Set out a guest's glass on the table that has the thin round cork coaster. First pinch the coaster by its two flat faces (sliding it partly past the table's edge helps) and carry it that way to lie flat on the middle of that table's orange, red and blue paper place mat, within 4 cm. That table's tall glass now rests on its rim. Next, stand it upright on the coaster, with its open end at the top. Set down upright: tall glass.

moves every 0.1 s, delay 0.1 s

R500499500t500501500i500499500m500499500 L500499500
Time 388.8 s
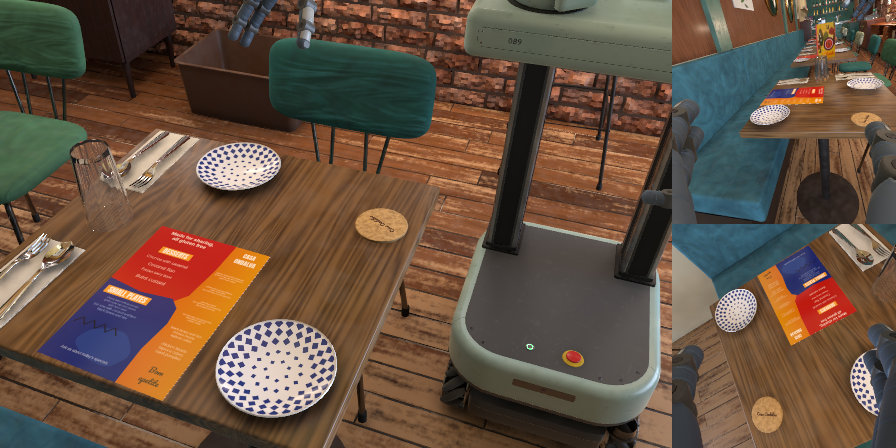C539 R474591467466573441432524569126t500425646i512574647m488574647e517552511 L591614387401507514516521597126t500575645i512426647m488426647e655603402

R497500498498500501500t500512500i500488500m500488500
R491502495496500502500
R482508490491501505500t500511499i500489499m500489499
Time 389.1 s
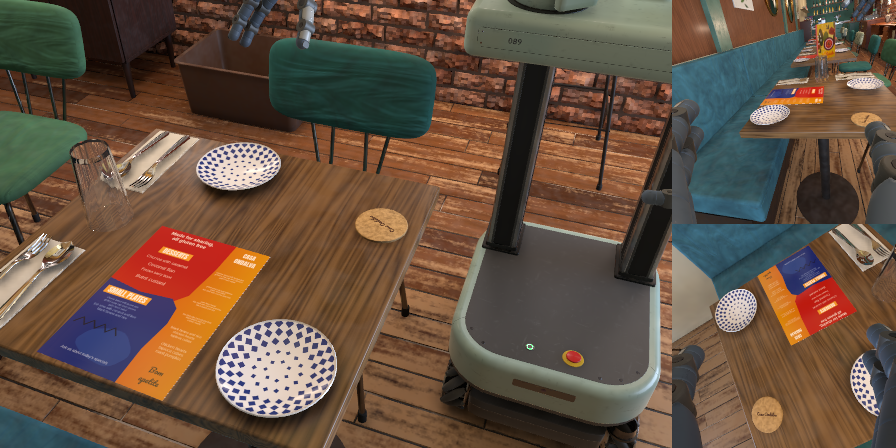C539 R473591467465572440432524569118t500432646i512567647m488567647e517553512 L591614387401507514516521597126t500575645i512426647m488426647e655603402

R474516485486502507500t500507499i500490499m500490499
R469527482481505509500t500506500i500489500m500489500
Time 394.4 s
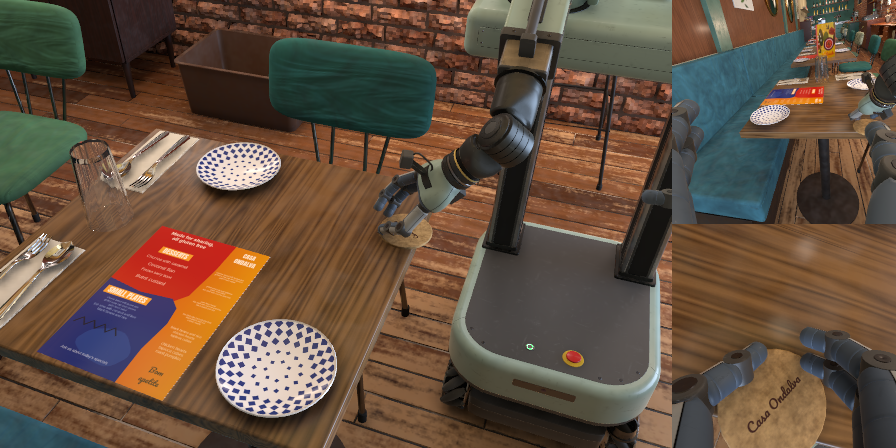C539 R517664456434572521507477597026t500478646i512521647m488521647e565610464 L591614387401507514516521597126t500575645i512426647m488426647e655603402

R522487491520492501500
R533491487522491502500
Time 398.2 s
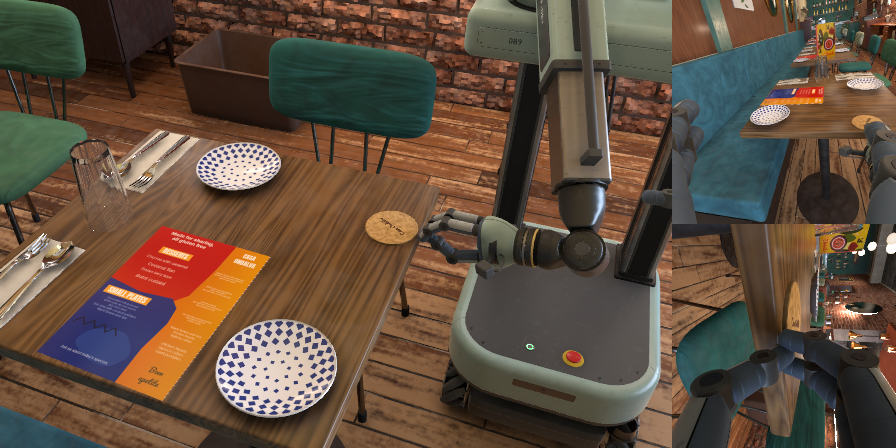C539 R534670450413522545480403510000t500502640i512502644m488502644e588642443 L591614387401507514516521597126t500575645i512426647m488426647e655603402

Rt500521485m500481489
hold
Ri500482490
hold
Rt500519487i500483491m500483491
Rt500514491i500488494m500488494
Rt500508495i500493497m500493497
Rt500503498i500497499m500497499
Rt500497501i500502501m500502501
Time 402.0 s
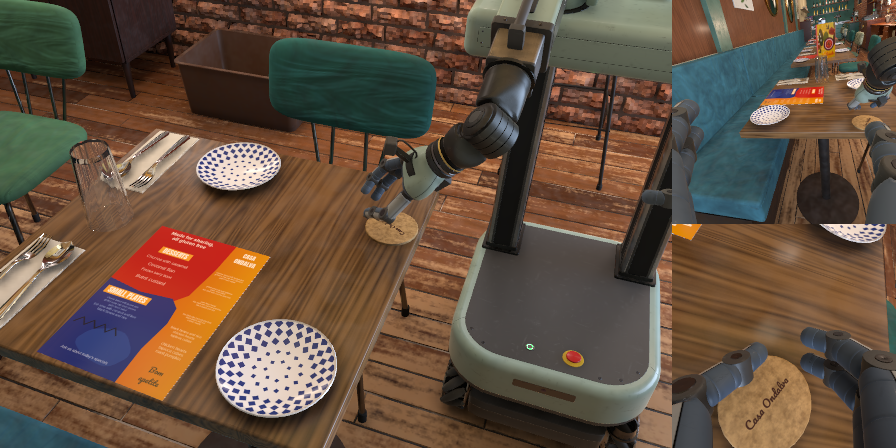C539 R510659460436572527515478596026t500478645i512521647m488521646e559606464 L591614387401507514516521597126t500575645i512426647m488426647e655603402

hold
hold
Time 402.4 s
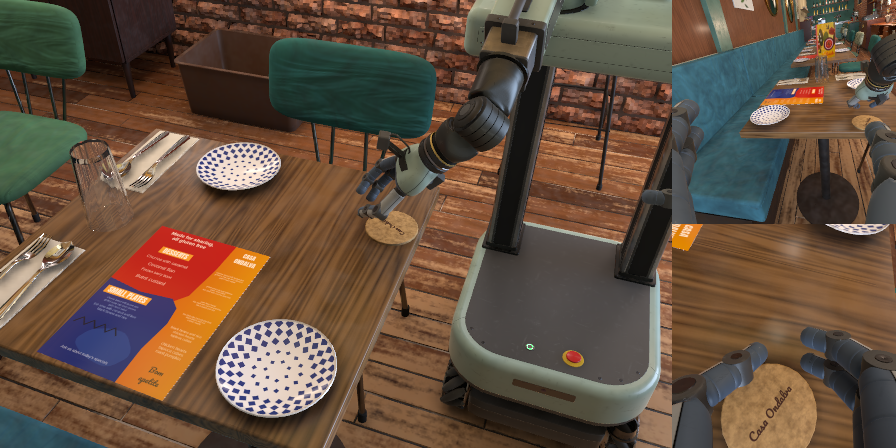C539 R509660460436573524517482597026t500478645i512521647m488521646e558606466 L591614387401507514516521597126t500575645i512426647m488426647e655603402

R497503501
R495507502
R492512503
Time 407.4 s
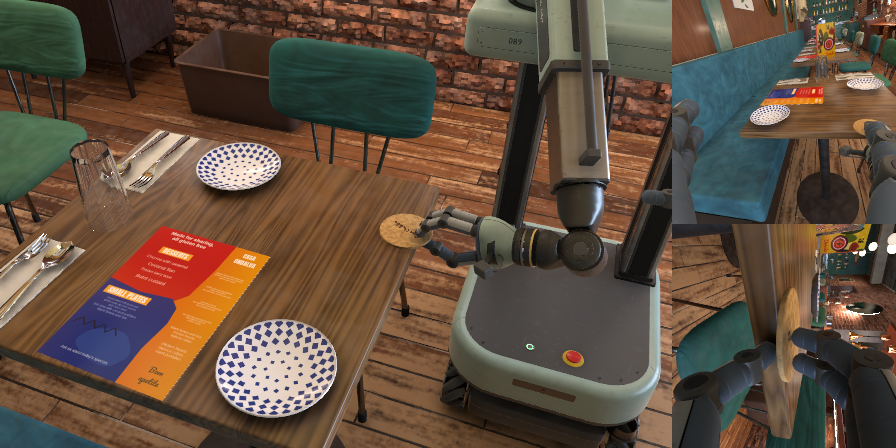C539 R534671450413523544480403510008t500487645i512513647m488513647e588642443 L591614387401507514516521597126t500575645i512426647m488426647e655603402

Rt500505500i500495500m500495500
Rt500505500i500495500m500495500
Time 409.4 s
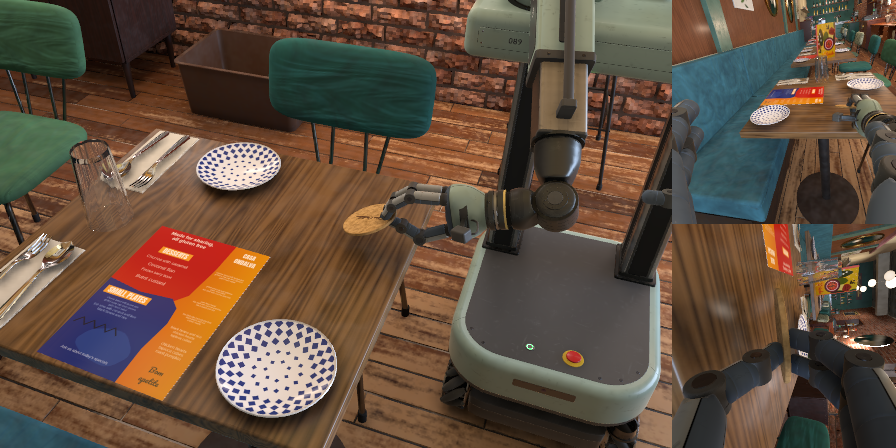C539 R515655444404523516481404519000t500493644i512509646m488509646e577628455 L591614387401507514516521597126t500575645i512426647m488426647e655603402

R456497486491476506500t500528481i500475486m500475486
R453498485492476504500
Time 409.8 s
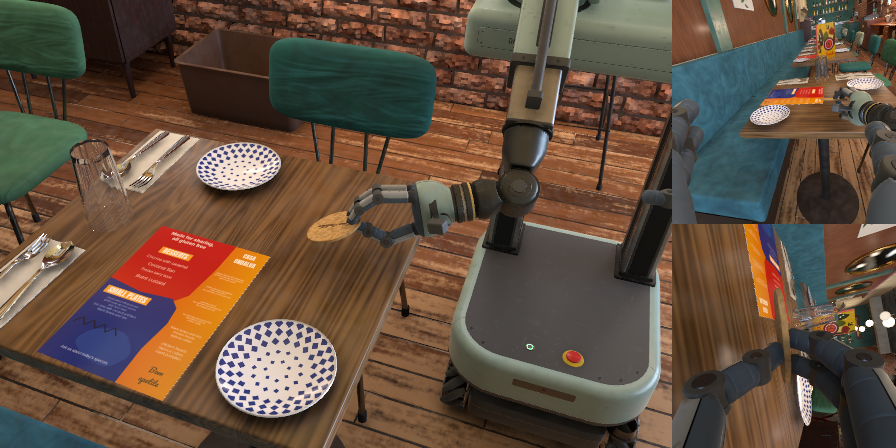C539 R500654439402517490481405523000t500493644i512509646m488509646e567629464 L591614387401507514516521597126t500575645i512426647m488426647e655603402

R442497482495474499500
R439497481497474497500
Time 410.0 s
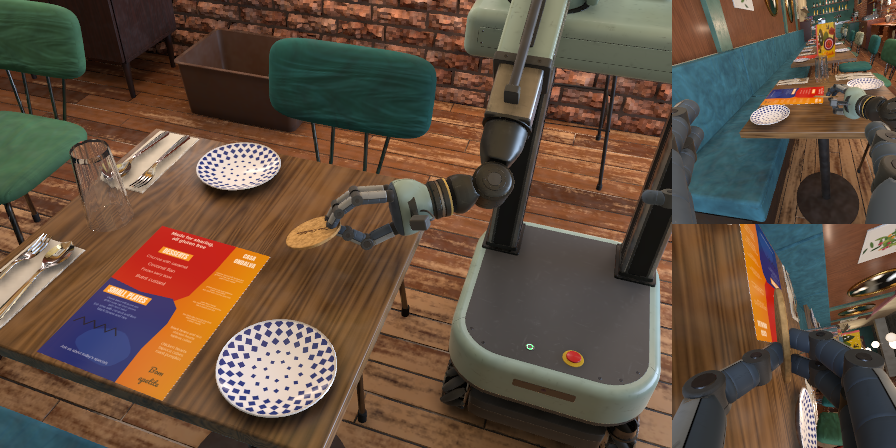C539 R492654436404517476478405523000t500493644i512509646m488509646e559629469 L591614387401507514516521597126t500575645i512426647m488426647e655603402

R436497480500475495500
R434497480503475493500
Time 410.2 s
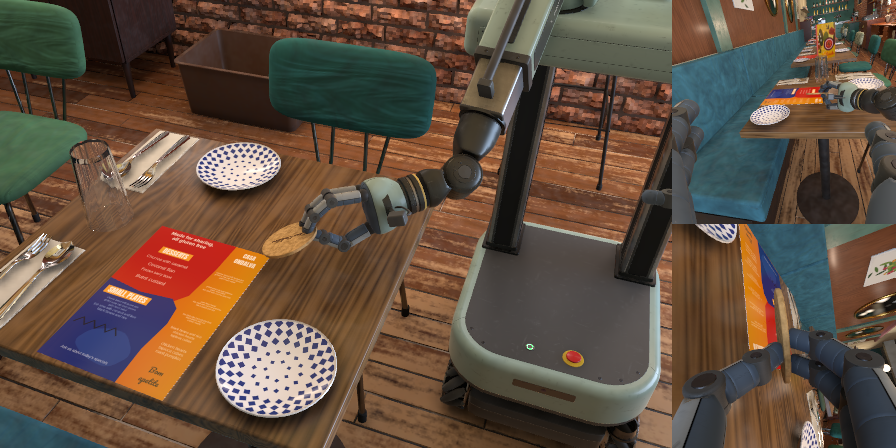C539 R482653433409518464473406521000t500493644i512509646m488509646e549628472 L591614387401507514516521597126t500575645i512426647m488426647e655603402

R433497479507477492500
R433496480511478491500
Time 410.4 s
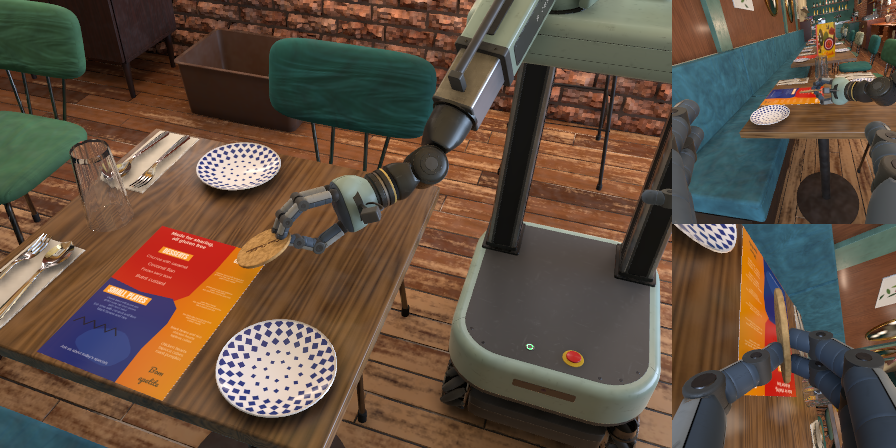C539 R472653429415522452467407515000t500493644i512509646m488509646e538626474 L591614387401507514516521597126t500575645i512426647m488426647e655603402

R434496481515481491500
R437495481517483491500
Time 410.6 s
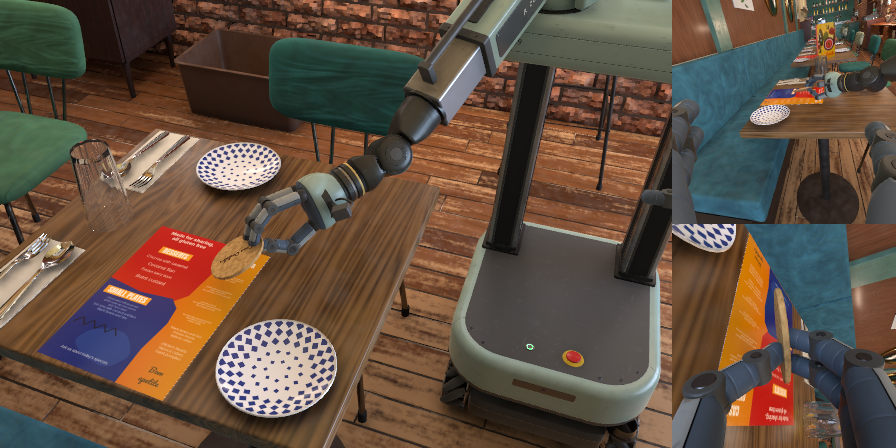C539 R462653426422530445462408504000t500493644i512509646m488509646e526623475 L591614387401507514516521597126t500575645i512426647m488426647e655603402

R444495482517487492500
R451495484517490493500
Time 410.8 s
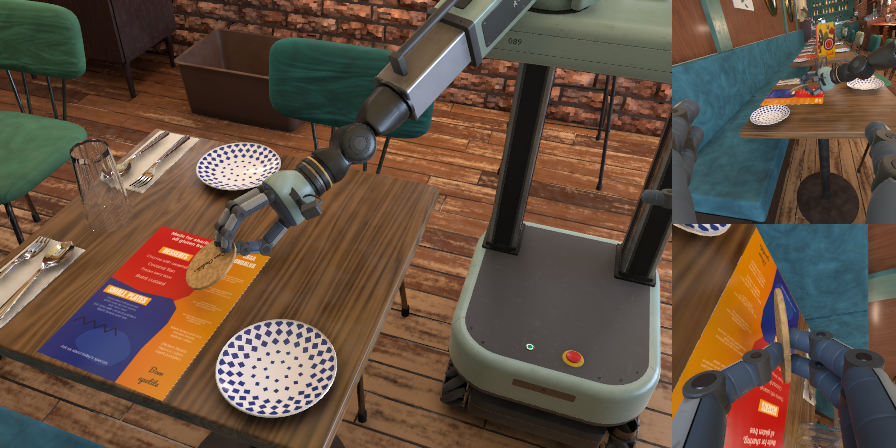C539 R453652423428538442458410493000t500493644i512509646m488509646e514619473 L591614387401507514516521597126t500575645i512426647m488426647e655603402

R455495485518493494500
R455496486521495494500
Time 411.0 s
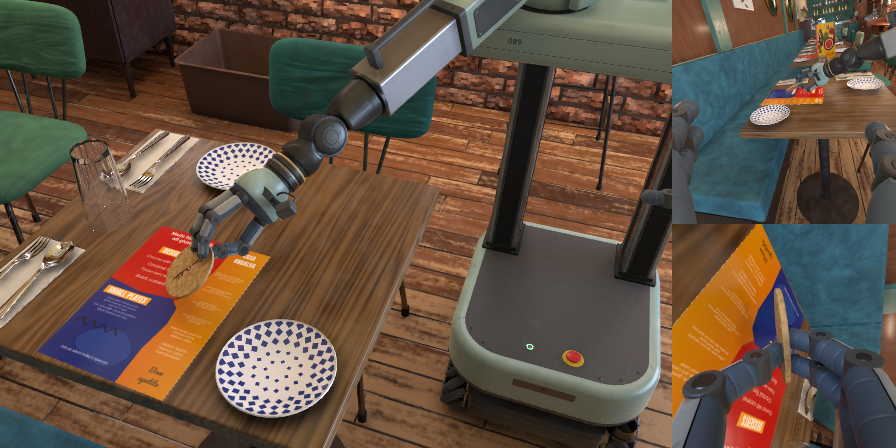C539 R446652420433546442455412483000t500493644i512509646m488509646e505615470 L591614387401507514516521597126t500575645i512426647m488426647e655603402

R457498486521496494500
R463505487518498495500
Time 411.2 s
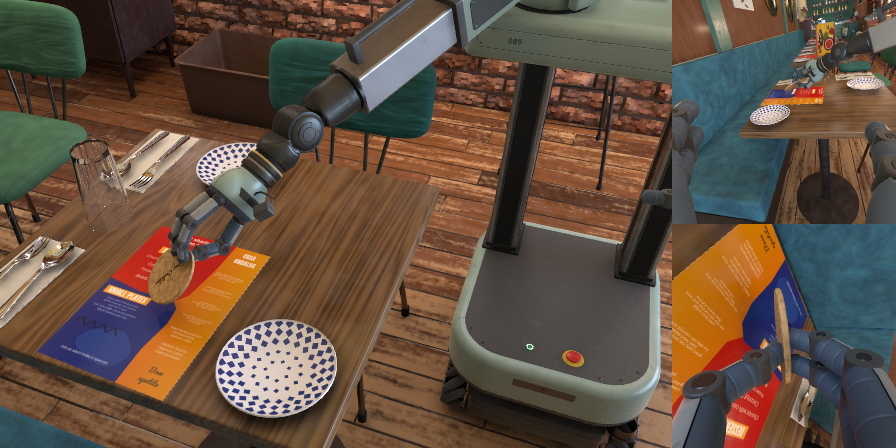C539 R439652418436555446452417472000t500493644i512509646m488509646e497611466 L591614387401507514516521597126t500575645i512426647m488426647e655603402

R472511490513499497500t500527482i500474485
R485515495508500498500
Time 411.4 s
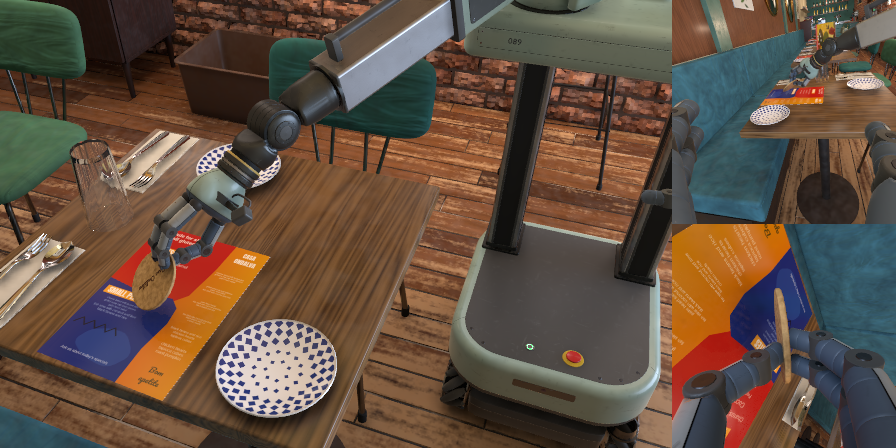C539 R434654417438561451450421464000t500493644i512509646m488509646e491609462 L591614387401507514516521597126t500575645i512426647m488426647e655603402

R495516499
R503515503
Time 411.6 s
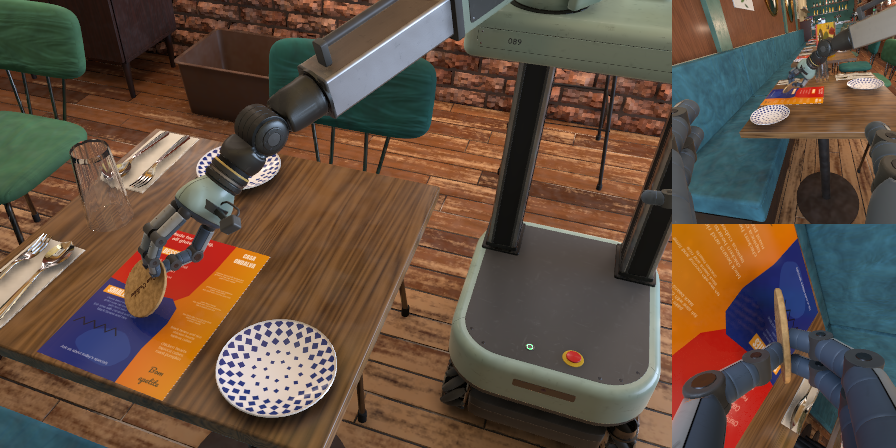C539 R432656416438563453450422462000t500493644i512508646m488509646e489611460 L591614387401507514516521597126t500575645i512426647m488426647e655603402

R506513504
R507512505
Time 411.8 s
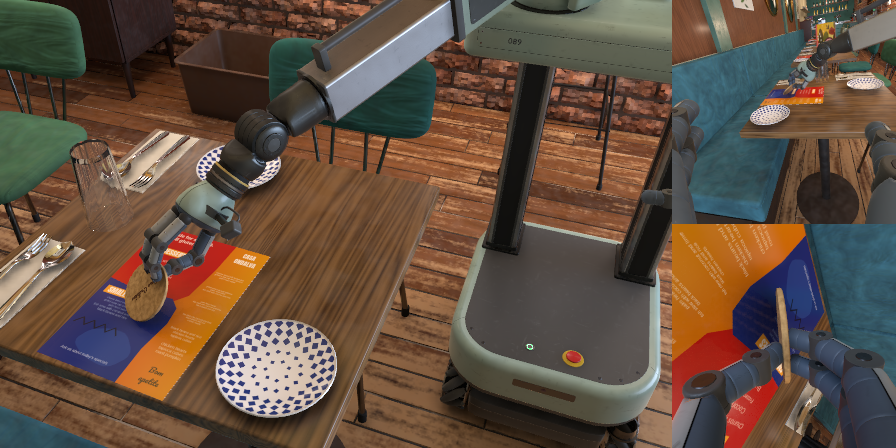C539 R433658417438563453450422462000t500493644i512508646m488509646e489613460 L591614387401507514516521597126t500575645i512426647m488426647e655603402

R506510504
R504507503
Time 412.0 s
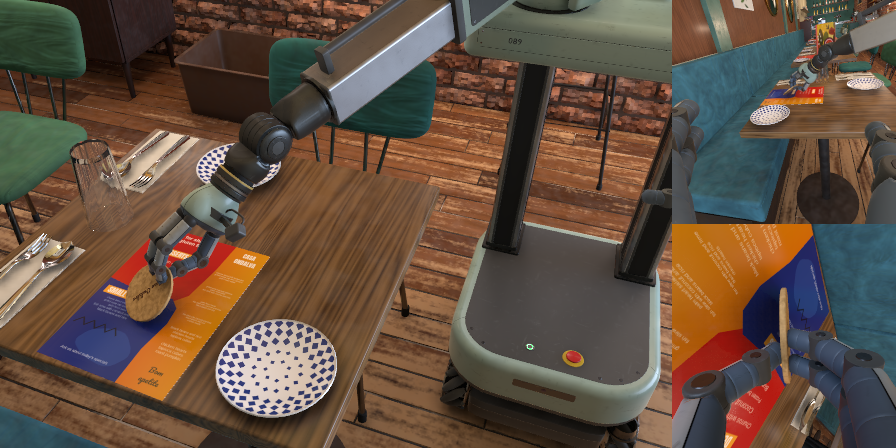C539 R434660418438563453450422462000t500493644i512508646m488508645e490614461 L591614387401507514516521597126t500575645i512426647m488426647e655603402

hold
hold
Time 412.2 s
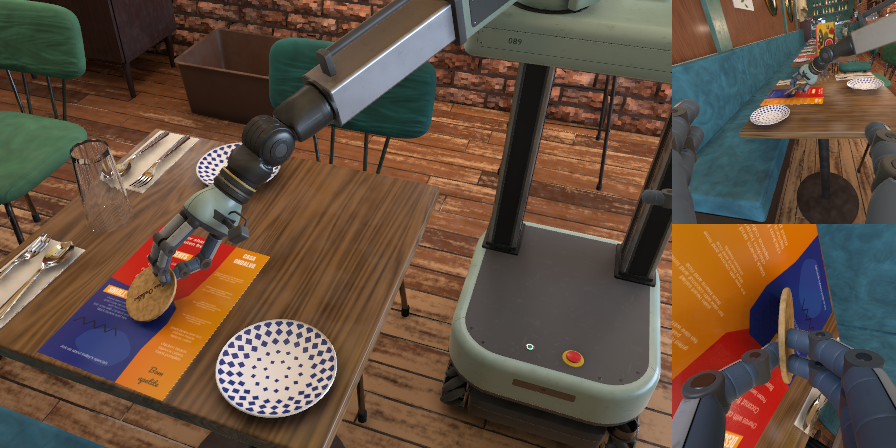C539 R434661418438563453450422462000t500492644i512508645m488508645e491615462 L591614387401507514516521597126t500575645i512426647m488426647e655603402

hold
hold
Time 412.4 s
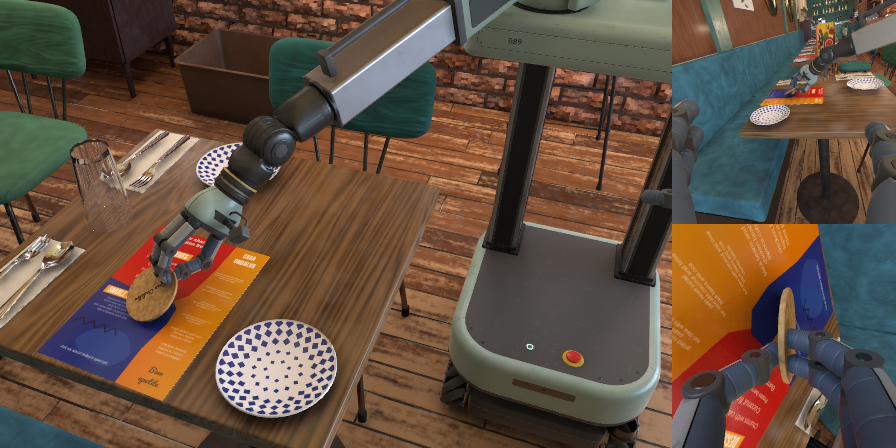C539 R434661418438563453450422462000t500492644i512508645m488508645e491615462 L591614387401507514516521597126t500575645i512426647m488426647e655603402

R502504501t500519490i500485493m500485493
R505507504t500503499i500497499m500497499
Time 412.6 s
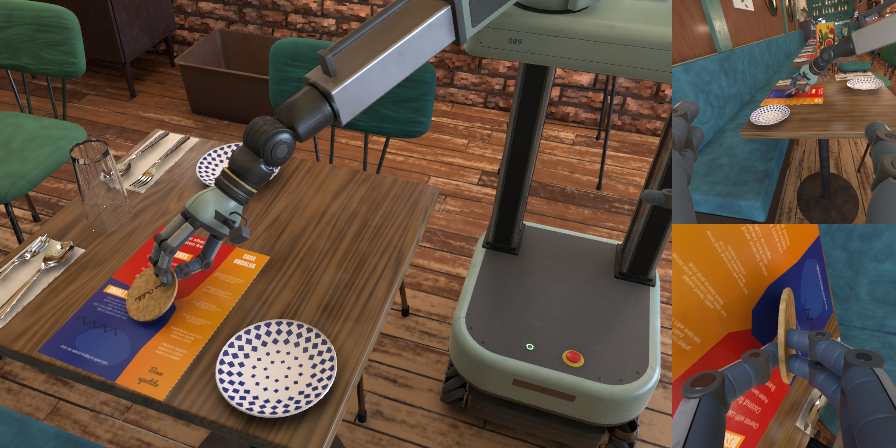C539 R434661418438563453450422462000t500492645i512508645m488508645e491615462 L591614387401507514516521597126t500575645i512426647m488426647e655603402

R509508507t500498500i500502500m500502500
R513506511t500497499i500504500m500504500
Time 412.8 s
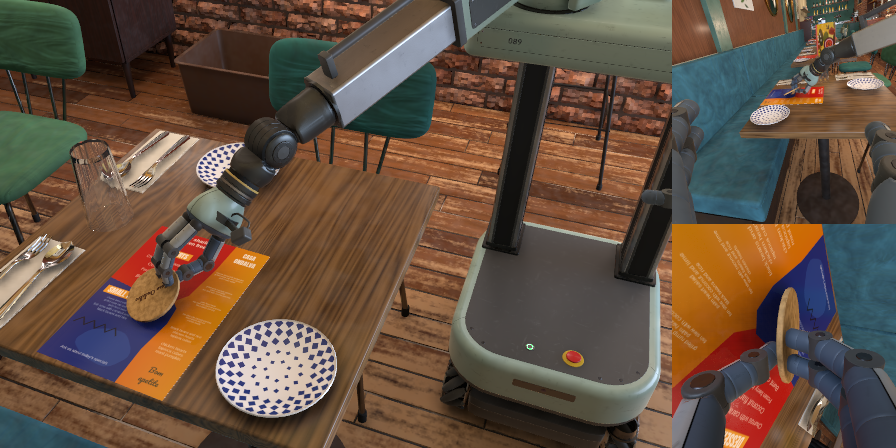C539 R436663419438563453450422462002t500489646i512509646m488509646e492616462 L591614387401507514516521597126t500575645i512426647m488426647e655603402

R517502514t500493499i500508500m500508500
R519498515t500491500i500510501m500511501
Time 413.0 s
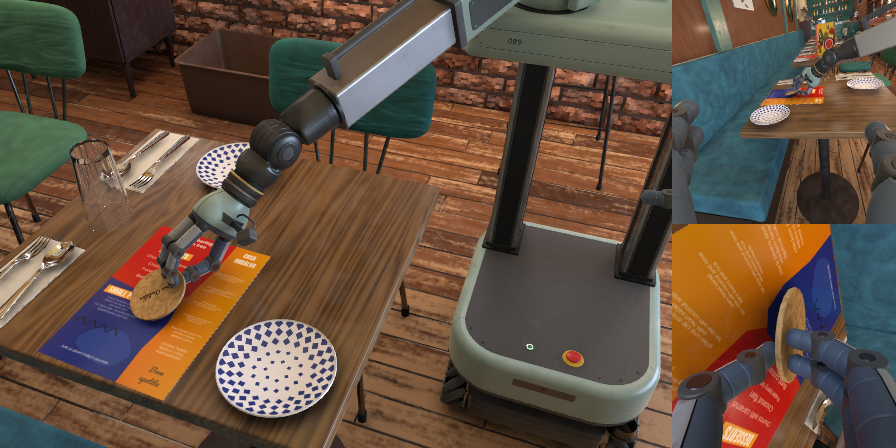C539 R438664421438563453450422462007t500487645i512512646m488512645e494617464 L591614387401507514516521597126t500575645i512426647m488426647e655603402

R518488514m500508501
R515479512i500504501m500504501
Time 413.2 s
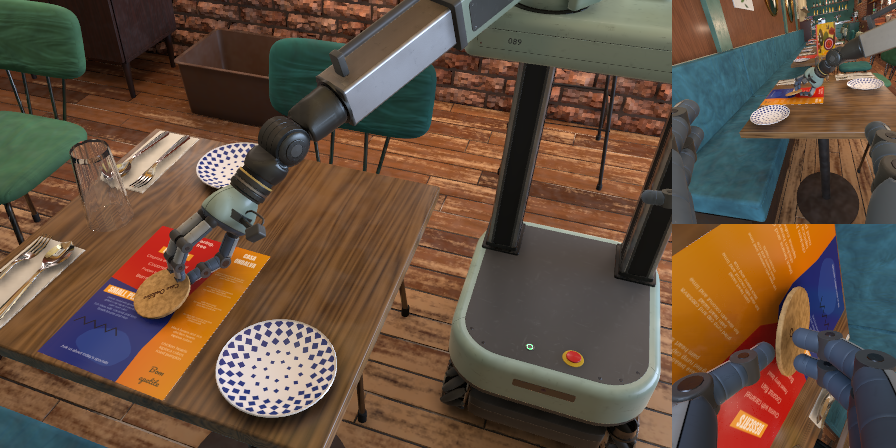C539 R441663423438563453450422462020t500481645i512518646m488518646e497616466 L591614387401507514516521597126t500575645i512426647m488426647e655603402

R511473508t500499500
R507472505
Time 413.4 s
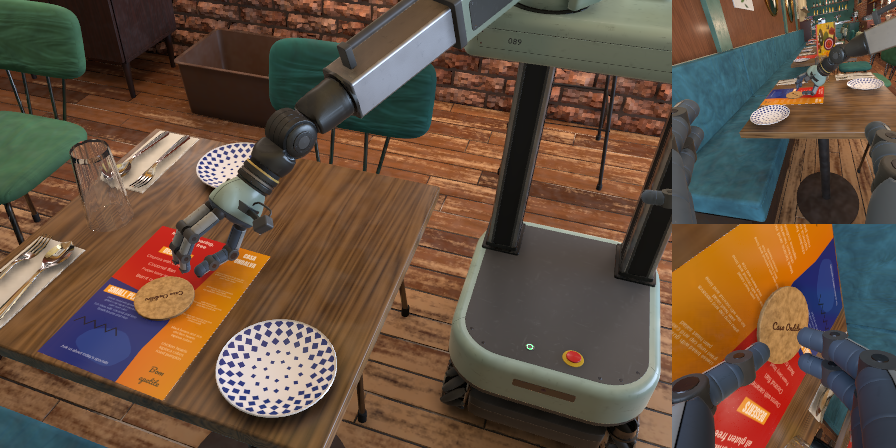C539 R443659425438563453450422462022t500480645i512519647m488519647e499613468 L591614387401507514516521597126t500575645i512426647m488426647e655603402

R504480503
hold
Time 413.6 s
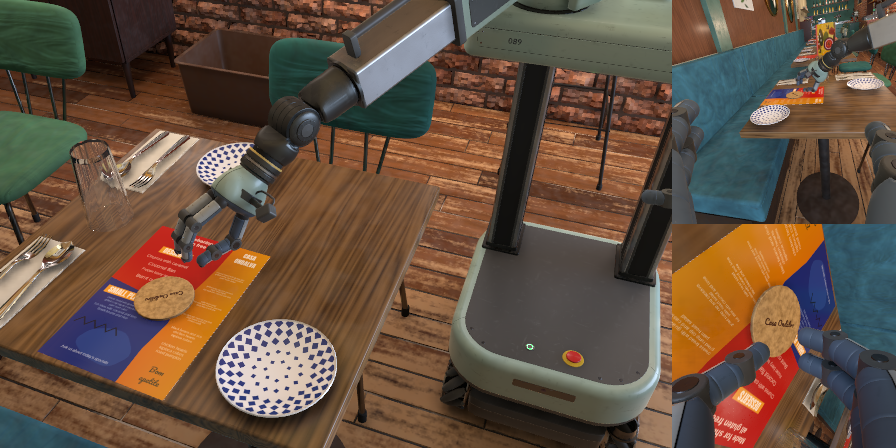C539 R444655425438563453450422462022t500480645i512519647m488519647e500609469 L591614387401507514516521597126t500575645i512426647m488426647e655603402

hold
hold
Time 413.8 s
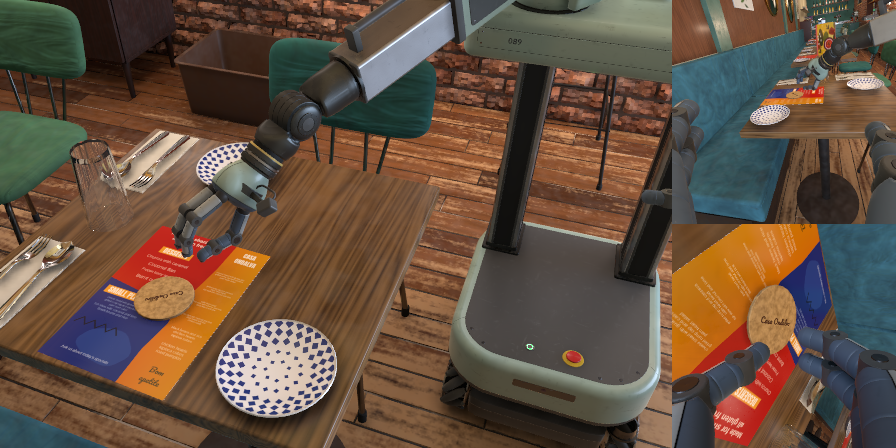C539 R444654426438563453450422462022t500480645i512519647m488519647e501608469 L591614387401507514516521597126t500575645i512426647m488426647e655603402

hold
R499497503498502500500t500494500i500506500m500506500
R497495506495504500500t500482500i500518500m500518500
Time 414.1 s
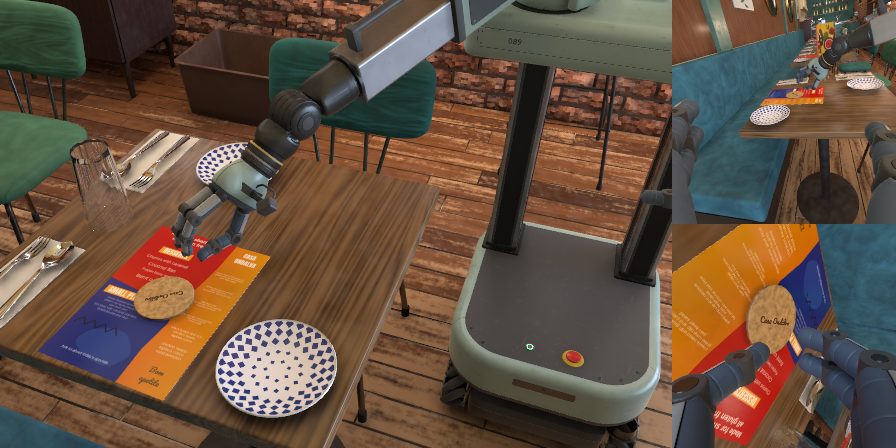C539 R444654426438563453450422462024t500479645i512520647m488520647e501608469 L591614387401507514516521597126t500575645i512426647m488426647e655603402

R494492512490507499500t500471500i500529500m500529500
R491489517485510498500t500465500i500536500m500535500
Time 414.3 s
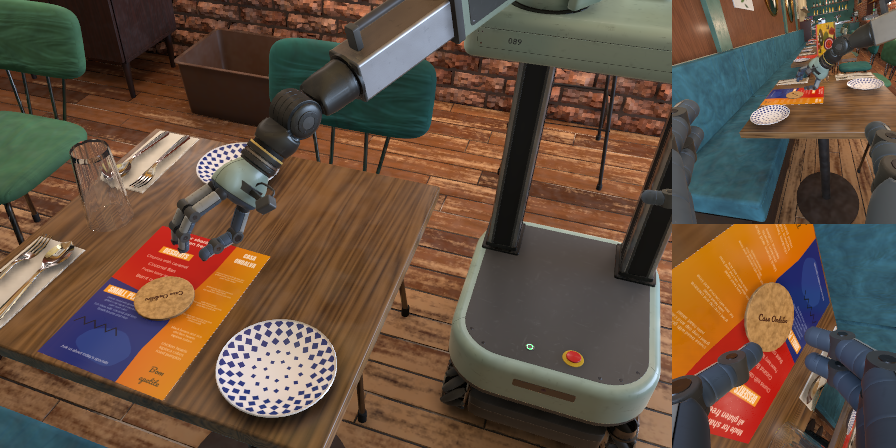C539 R443653427437561452448421467051t500465646i512533647m488534647e501608471 L591614387401507514516521597126t500575645i512426647m488426647e655603402

R489487521481513497500
R488485522479514497500
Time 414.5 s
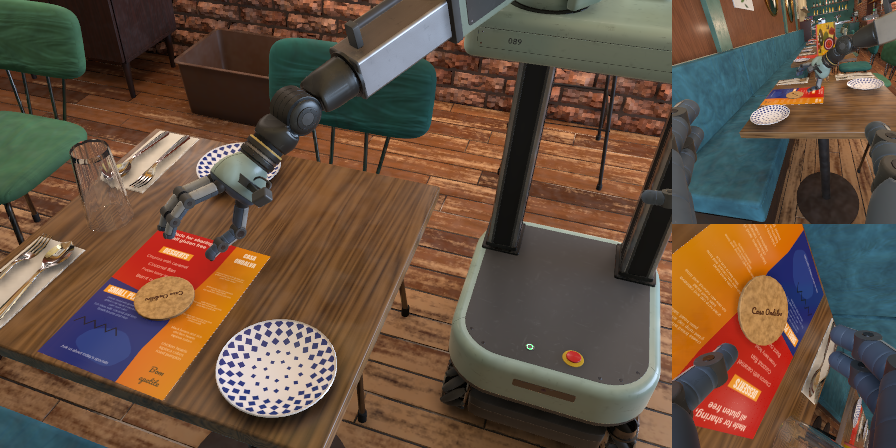C539 R442651430435558451446419477093t500444646i512555648m488554647e501609474 L591614387401507514516521597126t500575645i512426647m488426647e655603402

R488484523479515497500m500506499
R488484523479515497500
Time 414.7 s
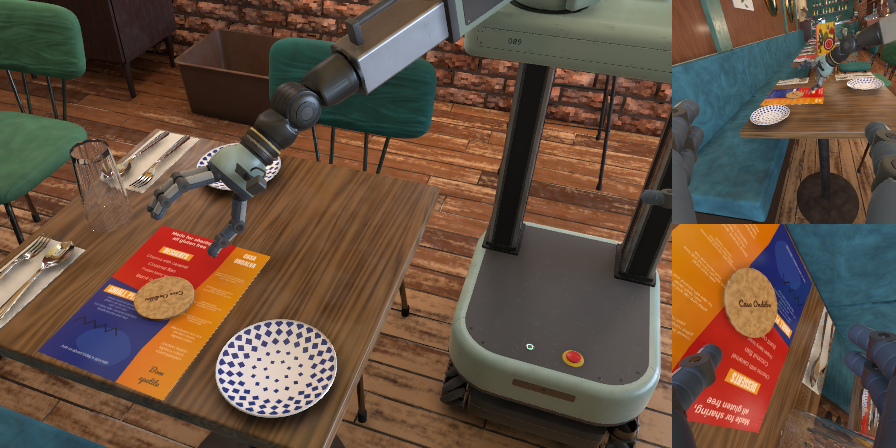C539 R440649434432553450443418491102t500440646i512559647m488559647e501609478 L591614387401507514516521597126t500575645i512426647m488426647e655603402

R488485524479515497500
R487485524478515497500
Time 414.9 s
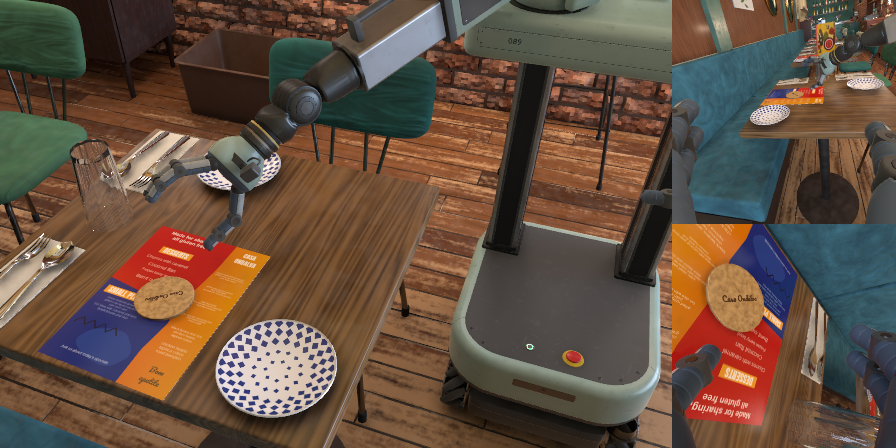C539 R438646437428548450442419505103t500440645i512560647m488560647e502609481 L591614387401507514516521597126t500575645i512426647m488426647e655603402

R488485524478515498500
R487484524478515498500
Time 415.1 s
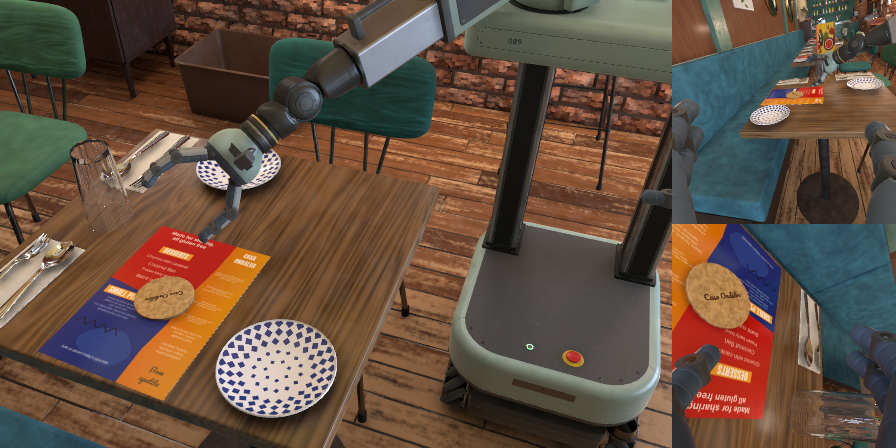C539 R436644441425543450442421519103t500439645i512560647m488560647e502610484 L591614387401507514516521597126t500575645i512426647m488426647e655603402

R487484524479515498500
R487484524478515498500
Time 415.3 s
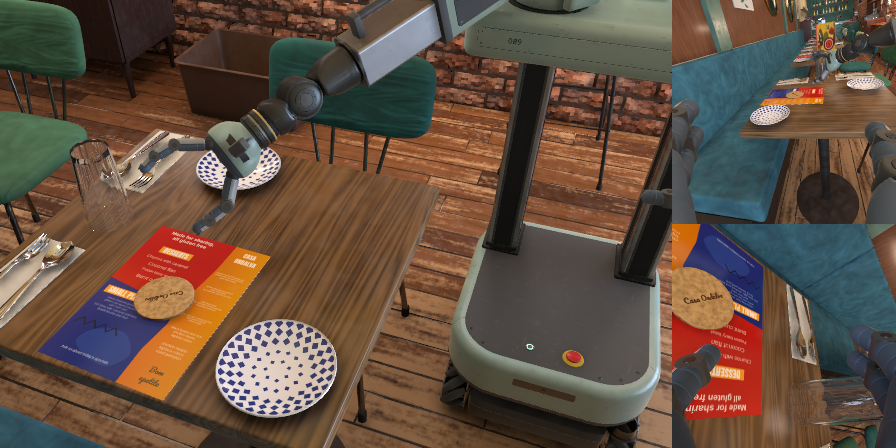C539 R434642445421538451443425533103t500439645i512560647m488560647e502610486 L591614387401507514516521597126t500575645i512426647m488426647e655603402

R487485524478515499500
R487485524478515499500
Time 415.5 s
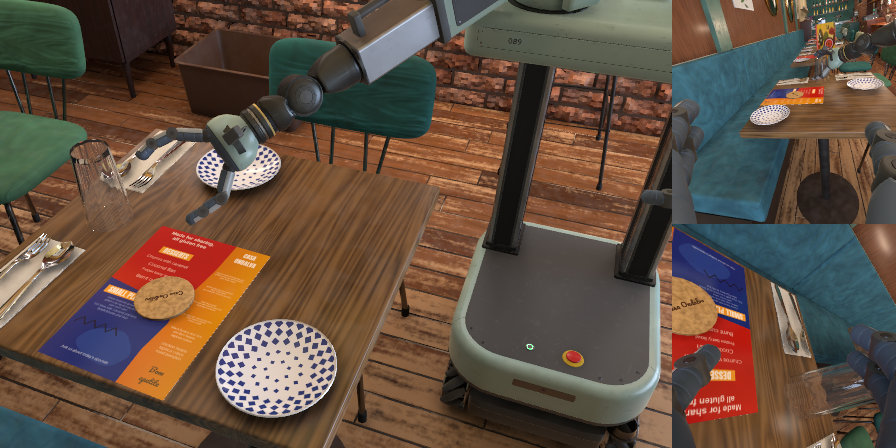C539 R432639448418533454446430546103t500439645i512560647m488560647e503611488 L591614387401507514516521597126t500575645i512426647m488426647e655603402

R487486524478515499500
R488486523478514499500
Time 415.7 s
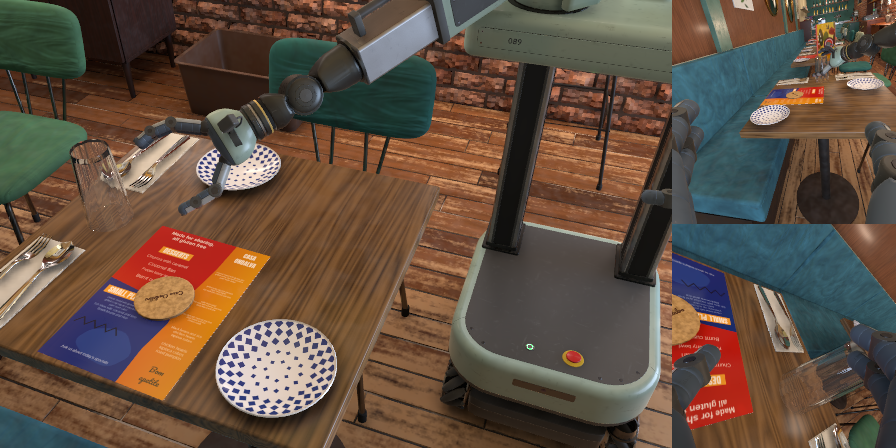C539 R430637452414528457450436558103t500439645i512560647m488560647e503611490 L591614387401507514516521597126t500575645i512426647m488426647e655603402

R488488523478514499500
R487489522478514500500
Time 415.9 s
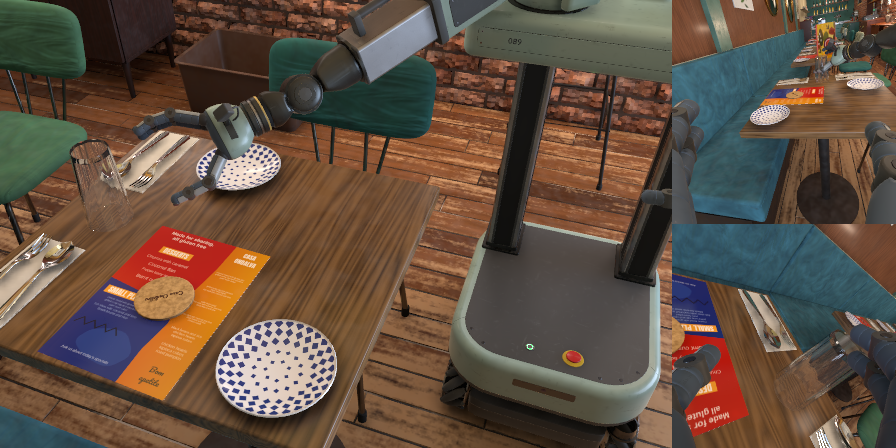C539 R428635456411523460454444569103t500439645i512560647m488560647e503612491 L591614387401507514516521597126t500575645i512426647m488426647e655603402

R487492522478515500500
R487494521478515500500
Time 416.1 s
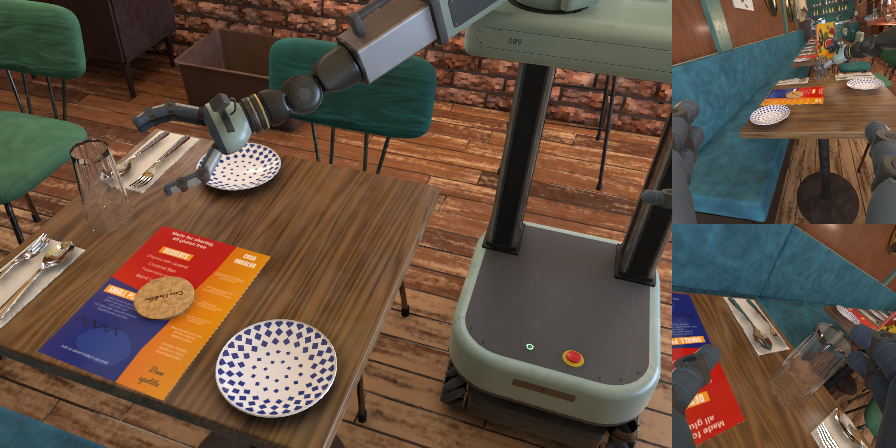C539 R426633459408518465460453579103t500439645i512560647m488560647e502613492 L591614387401507514516521597126t500575645i512426647m488426647e655603402

R487499520478515499500
R487504519479515499500
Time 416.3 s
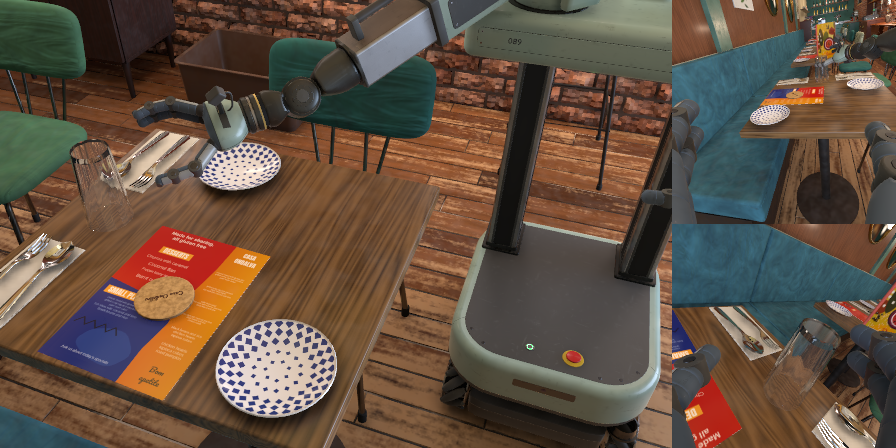C539 R424633463406515470467463587103t500439645i512560647m488560647e502614492 L591614387401507514516521597126t500575645i512426647m488426647e655603402

R486513516479515498500
R486523513479515498500
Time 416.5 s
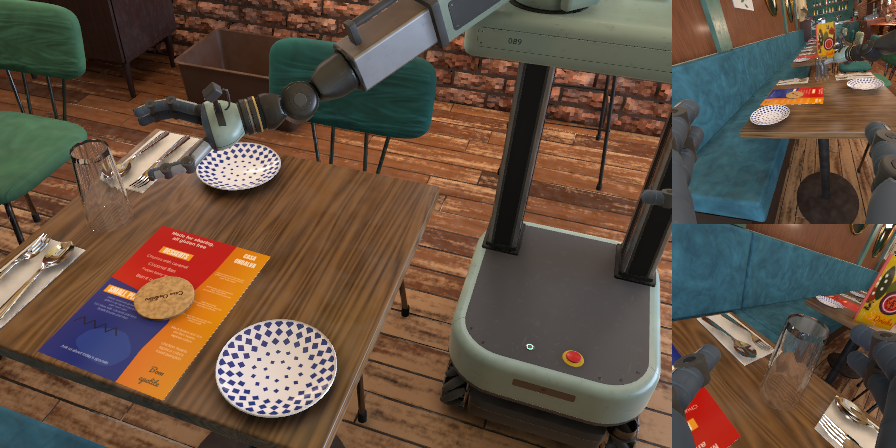C539 R422634466404512476474473593103t500439645i512560647m488560647e501617491 L591614387401507514516521597126t500575645i512426647m488426647e655603402

R487538507480515496500
R488551503481514495500
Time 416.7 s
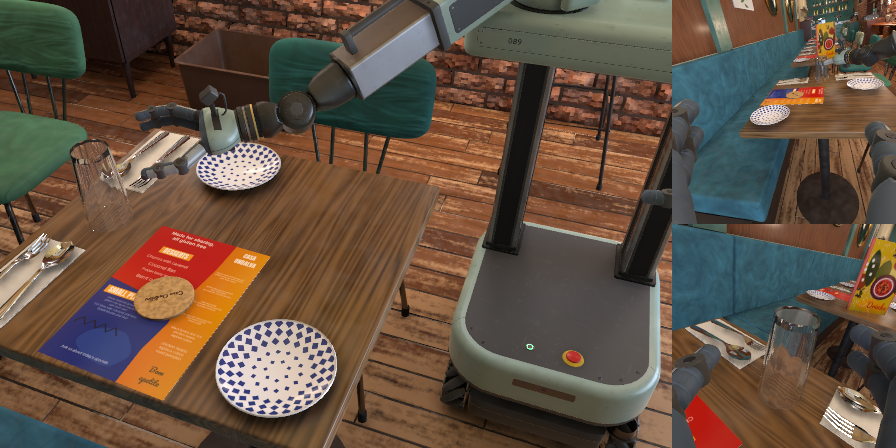C539 R420639468402511483481484597103t500439645i512560647m488560647e499622489 L591614387401507514516521597126t500575645i512426647m488426647e655603402

R490550500485512496500
R493541499489509497500
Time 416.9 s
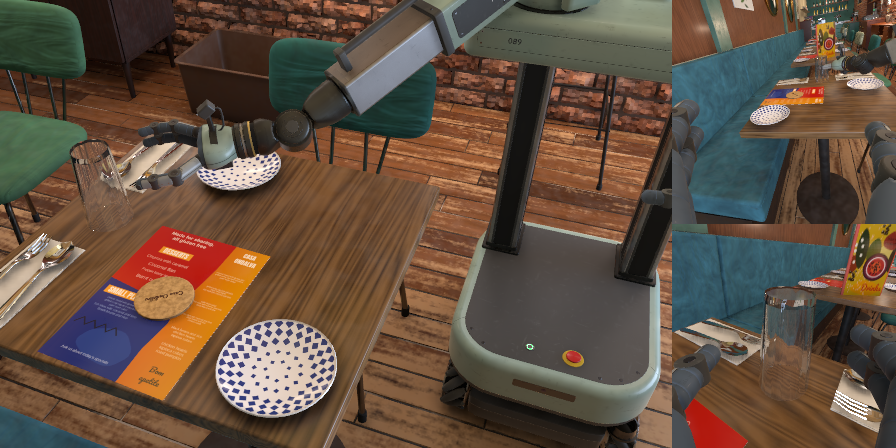C539 R418647468401512488488494599103t500439645i512560647m488560647e497629486 L591614387401507514516521597126t500575645i512426647m488426647e655603402

R496525499
hold
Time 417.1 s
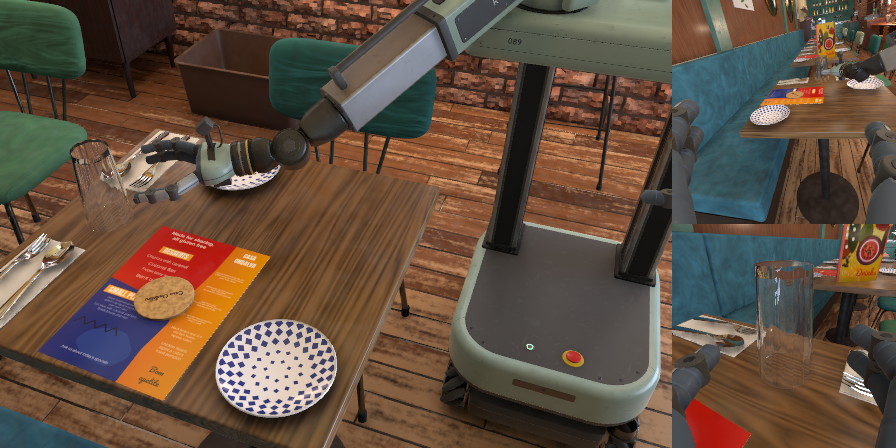C539 R417653468401512492492499600103t500439645i512560647m488560647e496633484 L591614387401507514516521597126t500575645i512426647m488426647e655603402

R499504500499501499500
hold
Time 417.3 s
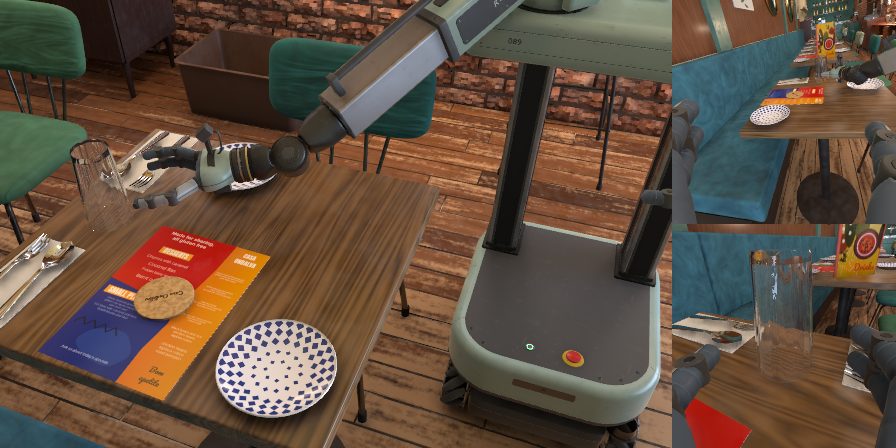C539 R417654468401513492492499600103t500439645i512560647m488560647e496634484 L591614387401507514516521597126t500575645i512426647m488426647e655603402

hold
hold
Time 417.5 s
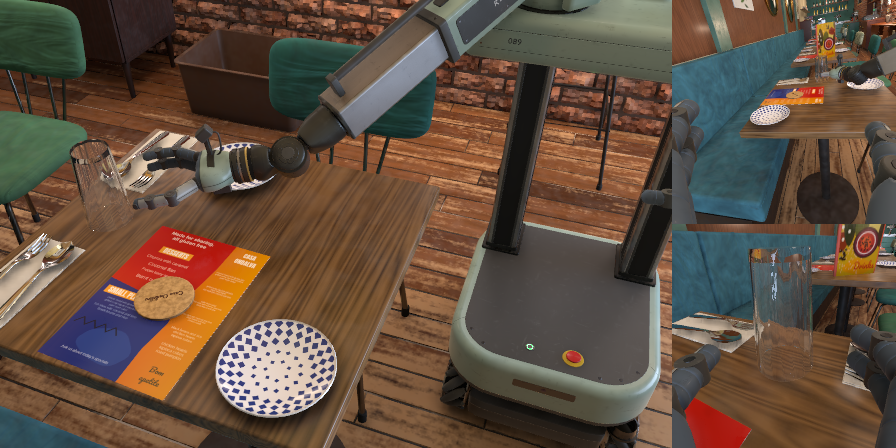C539 R416654468401513493492500600103t500439645i512560647m488560647e496634484 L591614387401507514516521597126t500575645i512426647m488426647e655603402

R494502499t500506500i500496500m500495500
R486506499
R474511498m500495500
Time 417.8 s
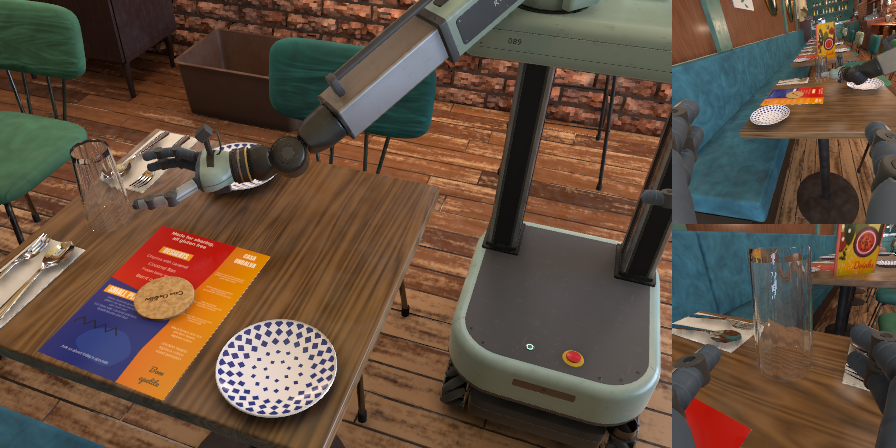C539 R416654468401513493492500600099t500442645i512558647m488558647e494635483 L591614387401507514516521597126t500575645i512426647m488426647e655603402

R465515497i500496500m500495500
R461515496i500496500m500495500
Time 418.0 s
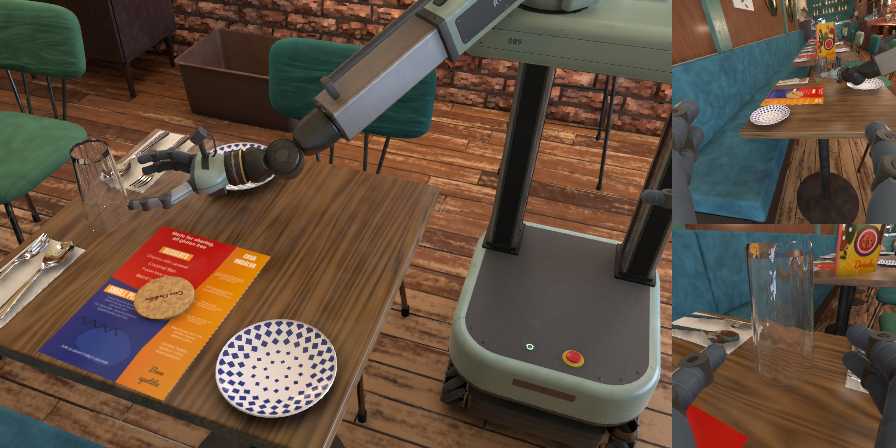C539 R412656468401513493493500600094t500445645i512556647m488555646e490637483 L591614387401507514516521597126t500575645i512426647m488426647e655603402

R462513495t500501500i500496500m500495500
R467510496t500502500i500496500m500495500
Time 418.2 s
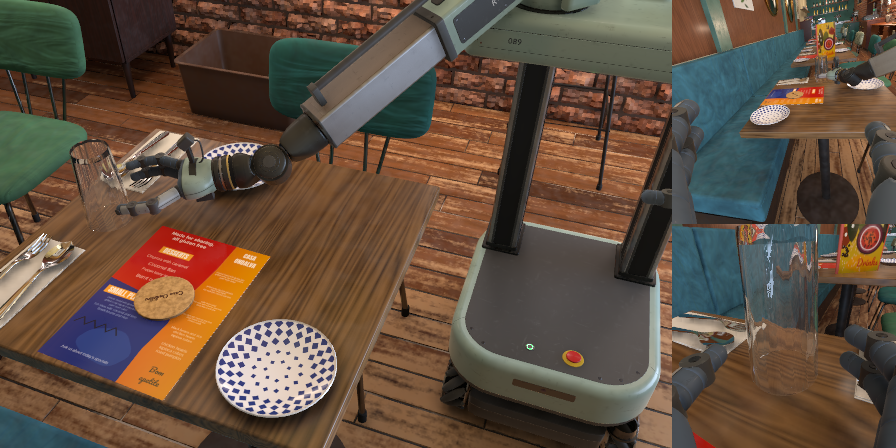C539 R405659467401513493492500600091t500445645i512554647m488552646e484639482 L591614387401507514516521597126t500575645i512426647m488426647e655603402

R473507497t500503500i500496500m500495500
R482504498t500504500i500496500m500495500
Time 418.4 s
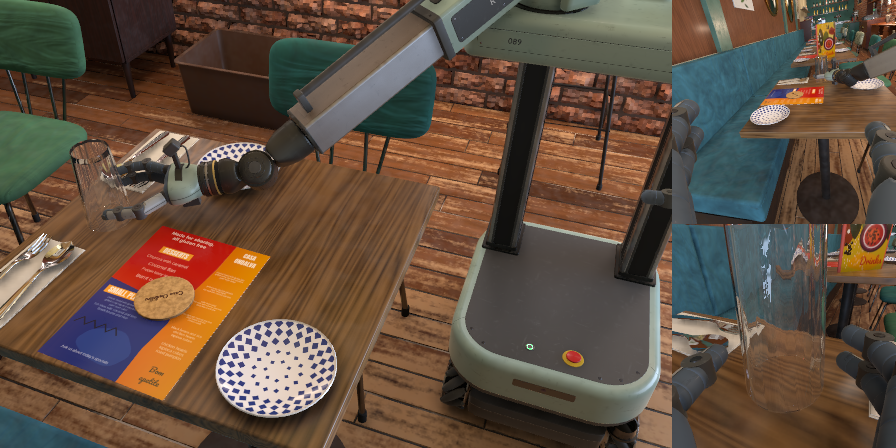C539 R400661467401513493493500600087t500446645i512552647m488549646e479641481 L591614387401507514516521597126t500575645i512426647m488426647e655603402

Rt500504500i500496500m500495500
Ri500496500m500495500
